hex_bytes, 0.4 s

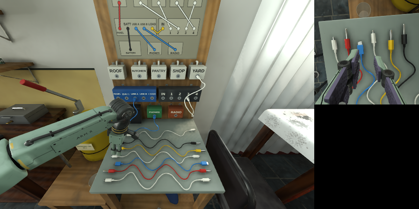R -191 462 317, -24 97 3, 9 -1 100, 27. Base. Head 0 33. Camera 578, 0 54 84, 100 0 0

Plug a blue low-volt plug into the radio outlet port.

7C475F97A83F7FB732C6A800800800800800
